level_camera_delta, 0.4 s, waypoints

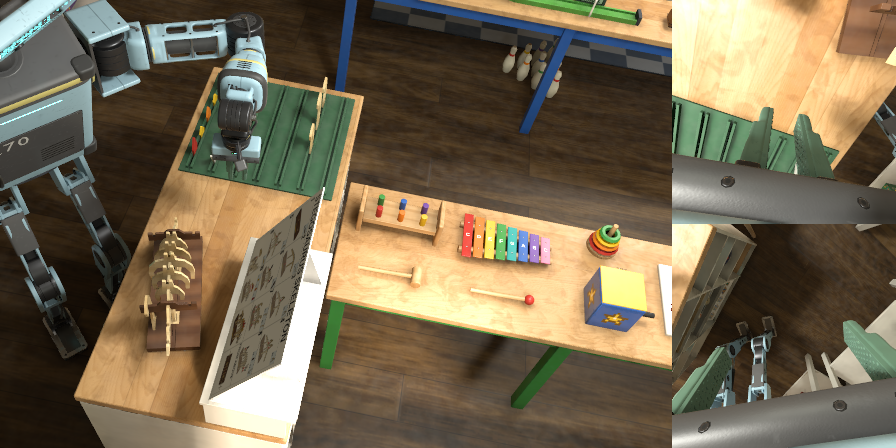R -680 1194 657, 0 100 0, -79 0 -61, 110. L -119 1343 1104, 0 100 1, -100 0 3, 22. Base. Camera 1567, 8 81 58, 100 -9 0

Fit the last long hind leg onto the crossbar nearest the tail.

R500500500500500500500 L571508630500506500500
